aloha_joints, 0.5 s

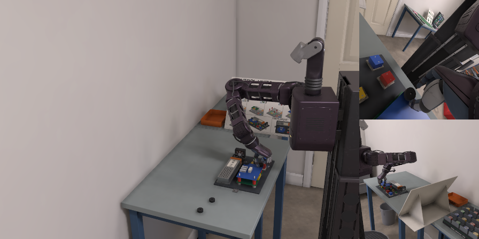R joints 89 28 -116 129 111 -65 -90, 224 -53 65, 1 0 -100, -100 1 -1, 18, tips 12 18 105, 13 59 105, 6 37 62, -8 34 55, -18 33 49. Torso joints 647. Base. Camera 288 1503 992, 17 -90 -41, -98 -17 -5
[1.554, 0.481, -2.028, 2.253, 1.938, -1.136, -1.571, 0.22, 0.012, 0.018, 0.105, 0.013, 0.059, 0.105, 0.006, 0.037, 0.062, -0.008, 0.034, 0.055, -0.018, 0.033, 0.049, 0.647, 0.000, 0.000, 0.000]

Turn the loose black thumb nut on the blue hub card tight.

[1.570, 0.578, -2.064, 2.263, 1.932, -1.164, -1.656, 0.19, 0.015, 0.021, 0.104, 0.012, 0.060, 0.105, 0.006, 0.037, 0.062, -0.008, 0.034, 0.056, -0.018, 0.033, 0.049, 0.651, 0.000, 0.000, 0.000]
